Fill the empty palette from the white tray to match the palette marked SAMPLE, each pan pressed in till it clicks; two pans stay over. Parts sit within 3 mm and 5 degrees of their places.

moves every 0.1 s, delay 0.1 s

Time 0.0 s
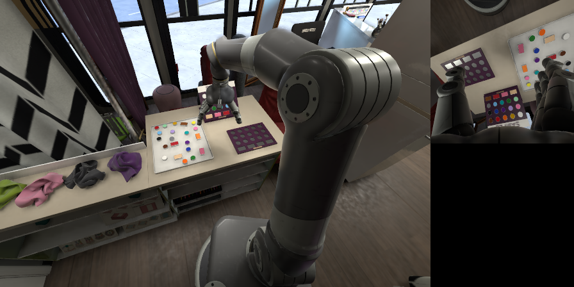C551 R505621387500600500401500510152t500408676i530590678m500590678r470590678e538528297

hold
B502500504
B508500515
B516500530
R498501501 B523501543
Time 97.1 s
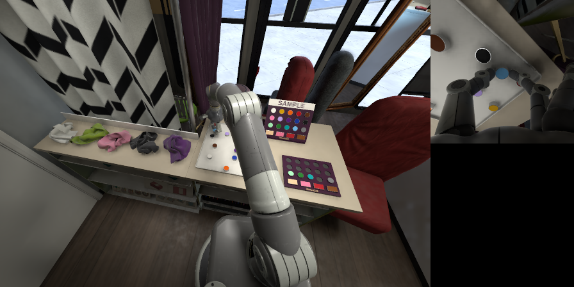C551 R500684431500600502458498591028t500473676i530625657m500524678r470625657e520573343

R501498500t500503499i500493506r500495504
R501490500t500503499m500496499r500496503
R503482498500499500500i500494505r500497503
R513480491500498500500r500495504
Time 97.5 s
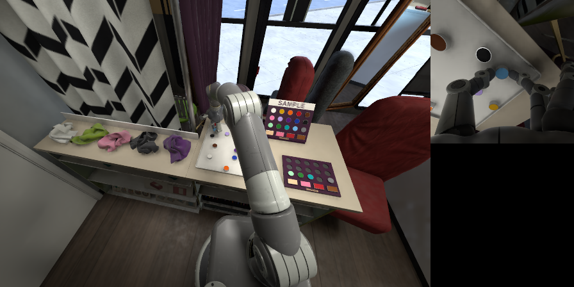C551 R500681431500600502457498590027t500473676i530618663m500523678r470619662e520571341

R526482483500498501500r500495504
R537488477500498501500i500498501r500497502e516470483
R544495473499497500500
R545499471r500499501
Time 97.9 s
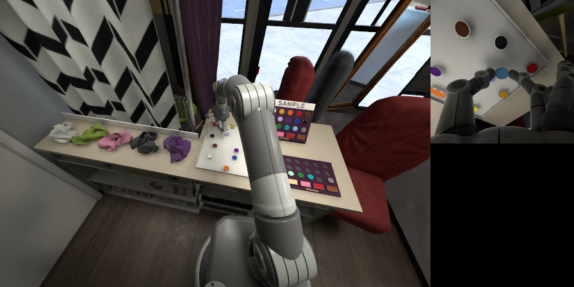C551 R513675423499600502454497589027t500473676i530613666m500523678r470615665e527558334

R546499471499498500500
R546499471500497500500
R545500472500497499500r500501499
R545500472499498499500
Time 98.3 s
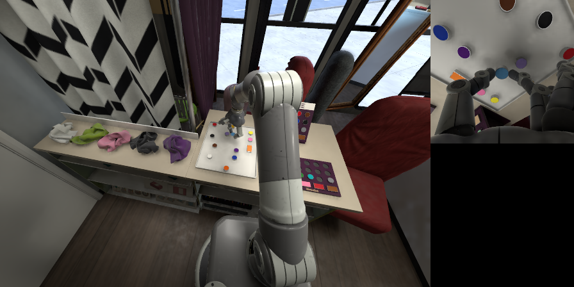C551 R533675410499600502450497587027t500473676i530613666m500523678r470614666e538548327

R545500471499498500500
R546500471499498500500r500499500
R546500472499498500500
R545500472499498499500
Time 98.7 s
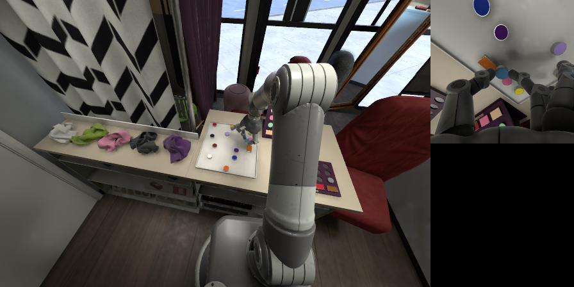C551 R553675398499600502448498585027t500473676i530613666m500523678r470614665e547542320

R545500471500497499500
R545499471500497500500
R545500471499498500500
R545500472499498500500
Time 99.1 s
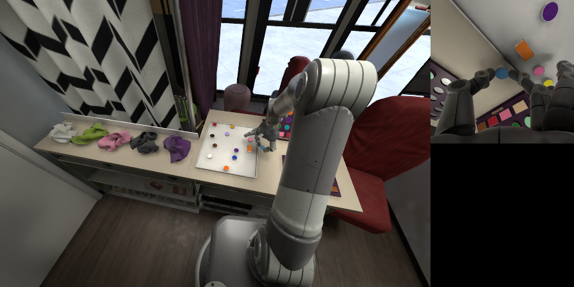C551 R574675385499600502444498583027t500473676i530613666m500523678r470614665e556538313

R546500472500498500500
R546499471500498500500
R546500471499498499500
R545500472499498499500
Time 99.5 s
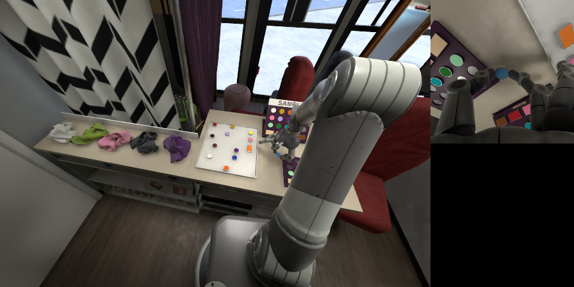C551 R594675372498600502441498581027t500473676i530613666m500523678r470614665e564536307

R545500472499498500500
R545500471500498500500
R545500471500497499500
R545500471
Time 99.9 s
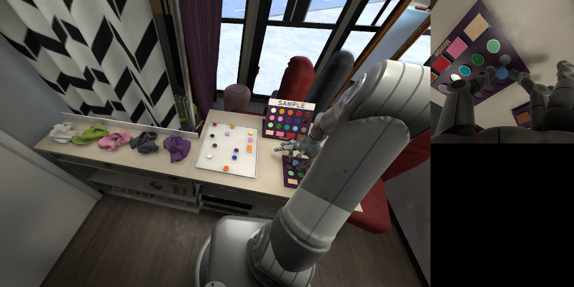C551 R614675360499600502438498579027t500473676i530613666m500523678r470614665e573536302

R544500472500498500500
R541501475500498500500
R535502478499498499500
R526504483499497499500
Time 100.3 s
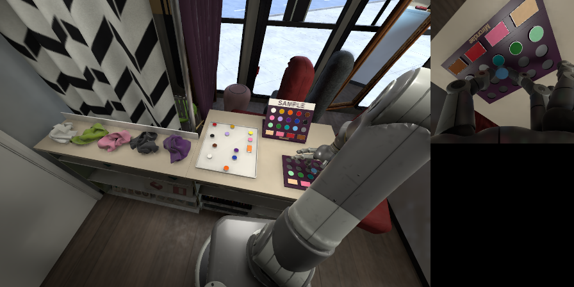C551 R631675349499600502436498577027t500473676i530613666m500523678r470614665e580537299

R519505489
R510506494500499500500
R502506499
R500504500
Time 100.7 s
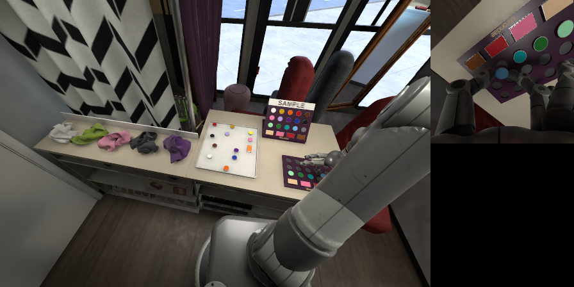C551 R639677344499600501433498574027t500473676i530613666m500523678r470614665e585540298

R500502500
R500501500
R499500500500499500500
R499500500
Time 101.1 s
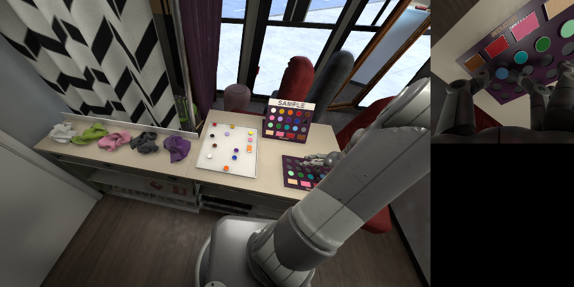C551 R640678344499600501433499574027t500473676i530613666m500523678r470614665e585540299

hold
R500501500
R499505500e500501504
R498509500e501503506
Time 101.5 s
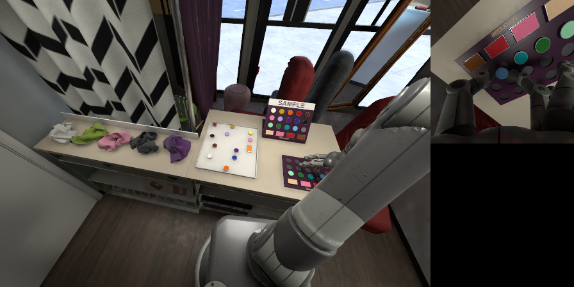C551 R639679344499600501432499574027t500473676i530613666m500523678r470614665e586540299

R499509500
R500507499
R500504499
R500501500
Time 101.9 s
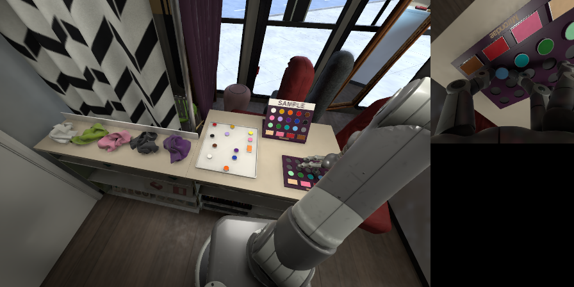C551 R639683343499600501433499574027t500474676i530613666m500523678r470614665e587542301

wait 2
Rt500501500m500498499
Rt500499500m500499500
Rt500498500m500502500
Rt500497500m500503500
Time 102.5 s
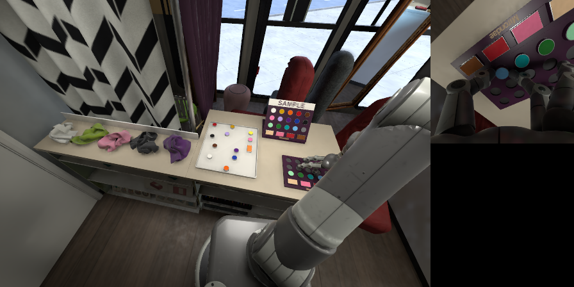C551 R639683344499600501433499574028t500473676i530613666m500524678r470614665e587542301

Rt500496500m500504500
Rt500494500i500503498m500505500r500503498
Rt500494501i500507495r500507495
Rt500494501i500509493r500508494
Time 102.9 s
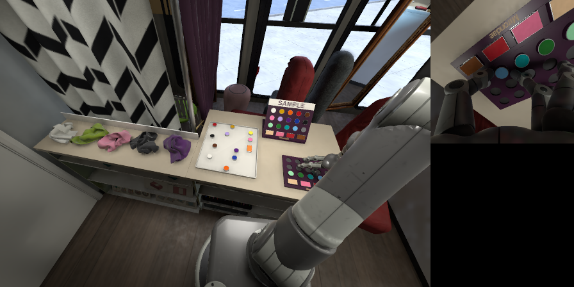C551 R639683344499600501432499574037t500469675i530616664m500529678r470616663e587542301

Ri500508494r500507494
Rt500496500r500505496
R500497500t500497500i500503498
R500489500i500501499
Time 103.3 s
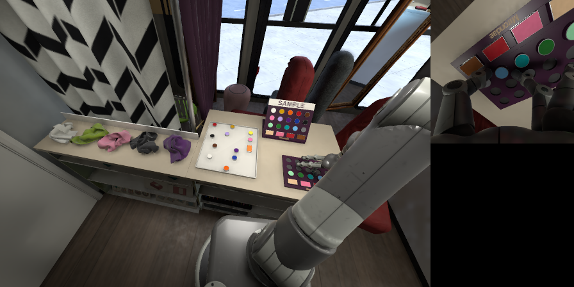C551 R639682343499600501432499574042t500465676i530624658m500530678r470624658e587542301

R494487506501500501500t500502500
R483493518503500503500t500503500i500502498
R482502521503500503500
R491507511t500502500
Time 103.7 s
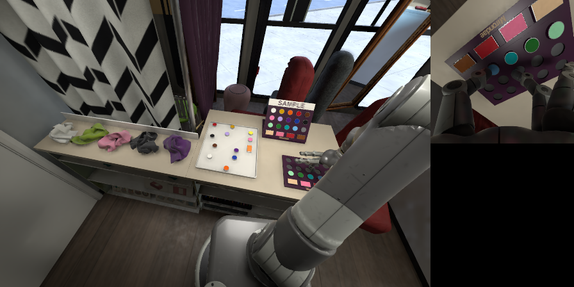C551 R634679349496600504433495574040t500466676i530623659m500530678r470624657e585540300

R498508502
R500508500
R500509500
hold
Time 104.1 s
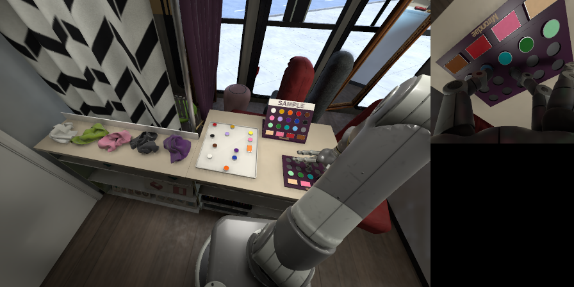C551 R634680350497600504433495574039t500468675i530623659m500530678r470624657e585541301

hold
R499499501
R497491503t500499502
R487486510501501501500
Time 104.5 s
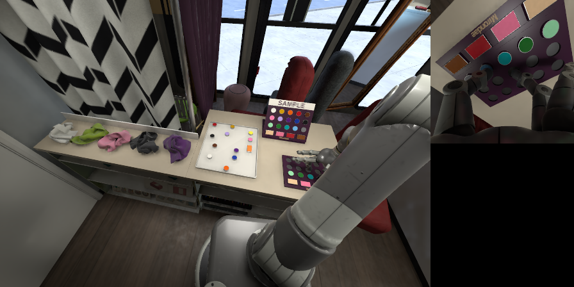C551 R633679350496600504433495574039t500468676i530623659m500530678r470624657e584540300

R475486519
R466492527500501500500t500500499
R463497530500501499500t500500499
R461499532500501499500
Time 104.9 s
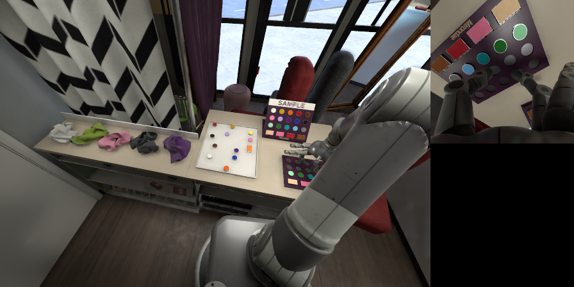C551 R619675361497600504434495575039t500468676i530623659m500530678r470624657e576538303

R460499532499501500500
R460500532499501500500
R461500531500501500500
R461500531500501500500
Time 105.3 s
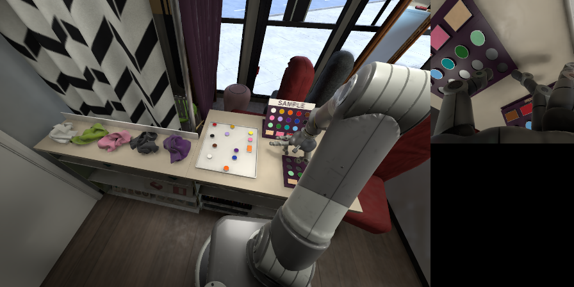C551 R602675375497600503436496576039t500468676i530623659m500530678r470624657e569539309

R461500532500501500500
R460501532500501500500
R460500531500501500500
R461500531500501500500
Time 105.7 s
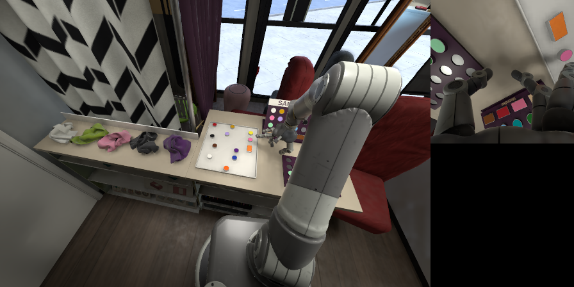C551 R584675389498600502437497578039t500468676i530623659m500530678r470624657e561542317

R461500532500501500500
R461500532
R461500531500501500500e479511517
R465501527500501499500
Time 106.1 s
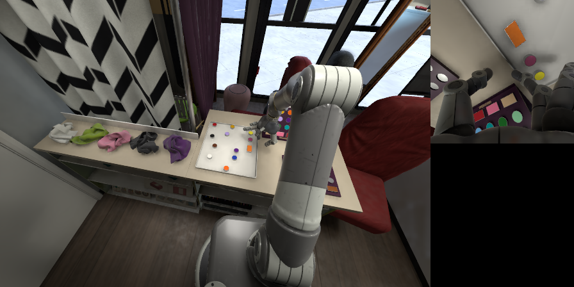C551 R569675401498600502438497578039t500468676i530623659m500530678r470624657e556545322

R470503524500501499500
R479506517500501500500
R488508510
R495507504
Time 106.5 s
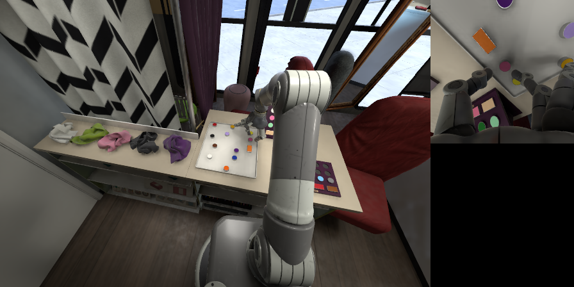C551 R557677411499600501439499580039t500468676i530623659m500530678r470624657e548551330

R498504501
R500501500
hold
hold
hold
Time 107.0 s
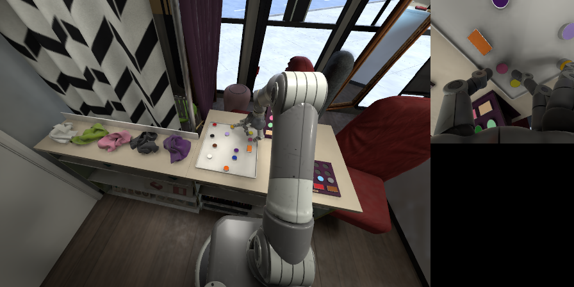C551 R557679411499600501439498579039t500468676i530623659m500530678r470624657e548552330

R500507500
R500513500
R500514500
R500510500
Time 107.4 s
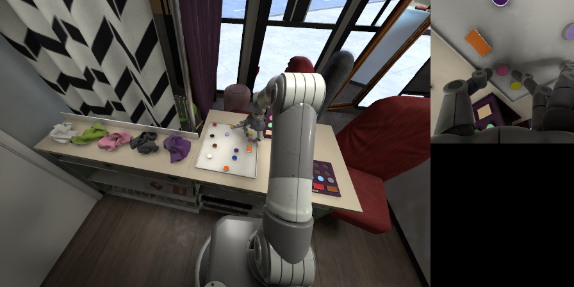C551 R557682411499600501439498579039t500468676i530623659m500530678r470624657e548553332

hold
R500501500
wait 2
Rt500504500i500502498m500495499
Rt500511500m500489499
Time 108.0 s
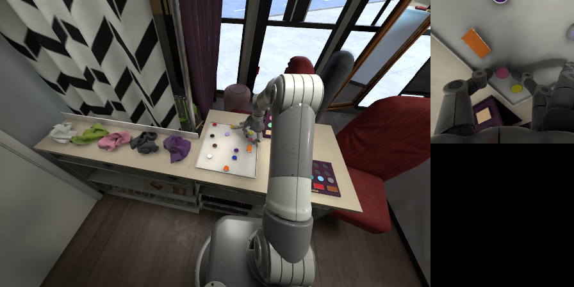C551 R557684411499600501439498579038t500468676i530623659m500529678r470624657e548555333

Rt500502500i500500499m500495499r500498502
Rt500502500i500502498m500498500r500500499
Rt500501500m500498500r500499500
Rt500503499i500502498m500496499r500498502
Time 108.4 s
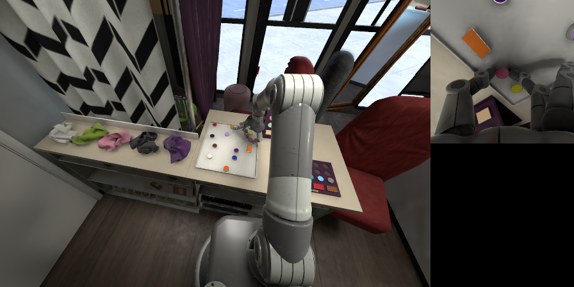C551 R557684411499600501439498579028t500472676i530621661m500524678r470621660e548555333

R500498500i500499500r500499501
R500491500i500499501r500499500
R501482498r500499501
R511479489i500502498r500499501
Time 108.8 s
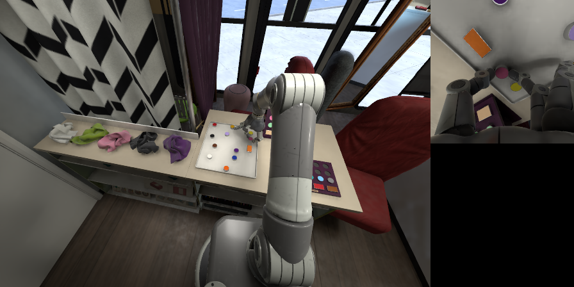C551 R557681411499600501439498579027t500473676i530617664m500523678r470619662e548554332

R522482477500501500500r500496503
R531489469r500499501
R536496464i500497502
R537500462i500495504r500499500
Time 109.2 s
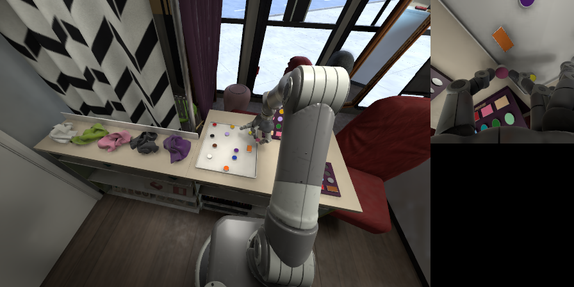C551 R569675398499600502440498580027t500473675i530618663m500523678r470618663e553544322

R537500462r500499500
R537499462
R538499462r500497502
R537500462
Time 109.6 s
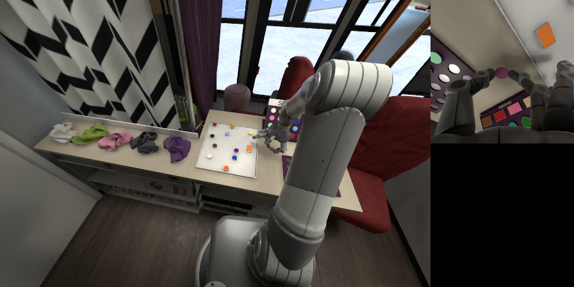C551 R584675384499600502440498580027t500473675i530613666m500523678r470616663e559540315

R537501462
R533501466
R528501471
R521503478
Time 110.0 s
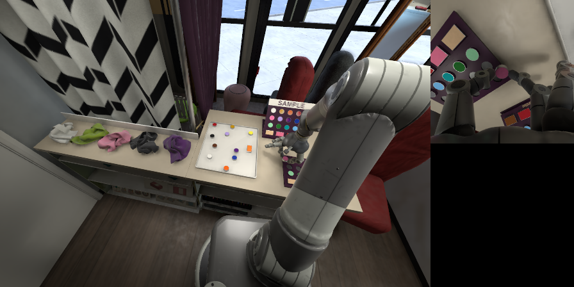C551 R600675366499600502440498580027t500473675i530613666m500523678r470613666e566536305

R515506485
R508507492
R503507497
R500504500
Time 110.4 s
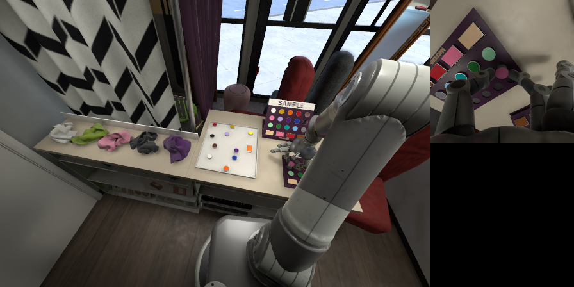C551 R605678362499600502440498580027t500473675i530613666m500523678r470613666e568536305

R500502500
hold
hold
hold
R500505501
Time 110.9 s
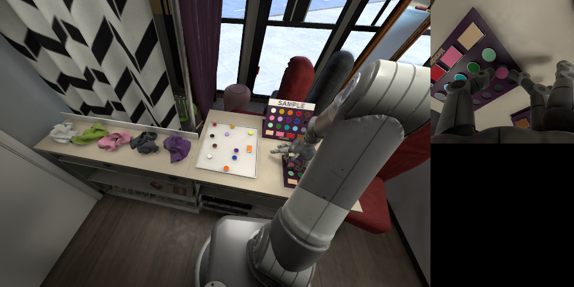C551 R605679362499600501440498580027t500473675i530613666m500523678r470613666e569537305

R501510501
R501510501
R500507500
hold
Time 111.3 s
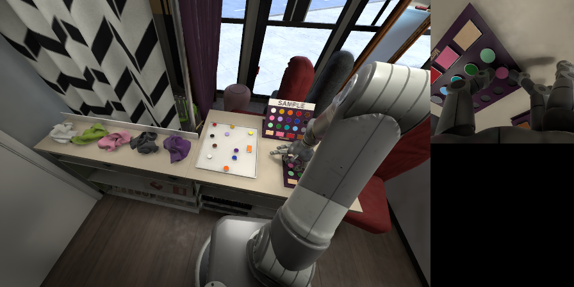C551 R605683362499600501440498580027t500473675i530613666m500523678r470613666e570538308

hold
hold
Rm500498500
Rt500501500m500499500
Rt500499500m500501500
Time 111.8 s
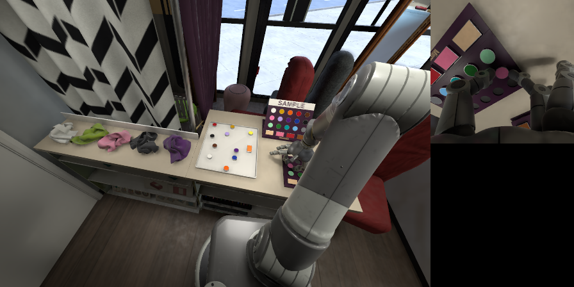C551 R605683362499600501440498580027t500473675i530613666m500524678r470613666e570538308

Rt500498500m500502500
Rt500496500m500503500
Rt500495500m500504500
hold
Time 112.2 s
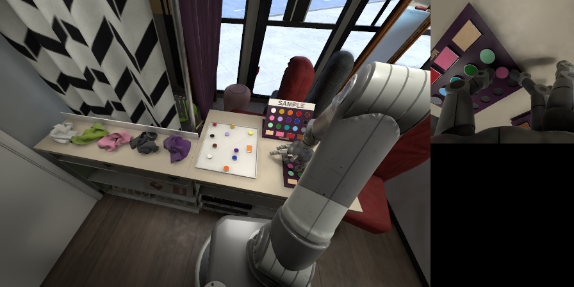C551 R605683362499600501440498580033t500471675i530613666m500527678r470613666e570538308

Rt500496500
R500499500
R500493500
R498487502t500500501i500504497m500501500r500504497
R490490513502500501500i500507494r500507494
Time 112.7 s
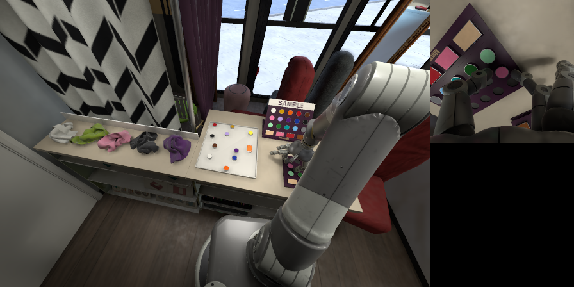C551 R605682362499600501440498580038t500467675i530613666m500529678r470613666e570538307

R483497522503500503500t500501500i500509493m500501500r500509493
R487505517502500502500i500507494r500508494
R496508506i500505496
R500508500r500502498
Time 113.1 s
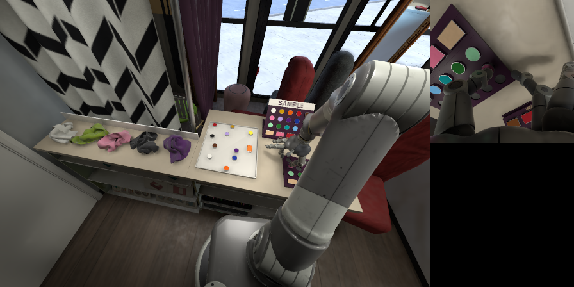C551 R600680369497600504440495580038t500468676i530623659m500530678r470622659e569538308

R500509500i500503497
R499509501t500499501i500502498
Rt500498502
Ri500503497
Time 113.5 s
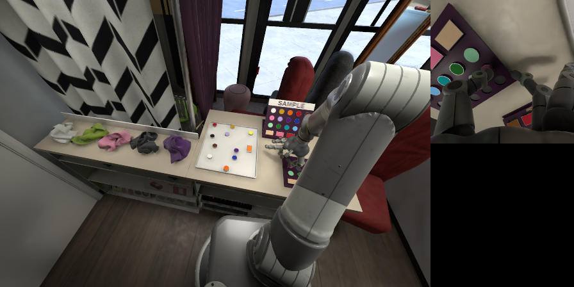C551 R600681369498600504440496580038t500469675i530623659m500530678r470624657e569539309

Ri500503497
R500507500
R499499501t500498502
R496490503
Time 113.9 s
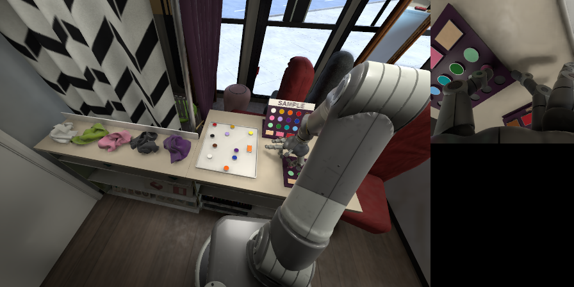C551 R600680369498600503440496580038t500468675i530622659m500530678r470624657e569539310

R485485510
R471486519t500501500i500504496
R460493527500500500500t500501499
R456498531e477504516
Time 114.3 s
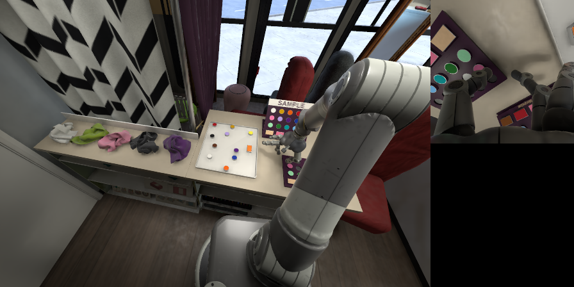C551 R591675375497600505440494580040t500467677i530622660m500530678r470624657e563537309

R454500532499500500500t500501499e477507518
R453500532
R454500532500500499500
R455500531
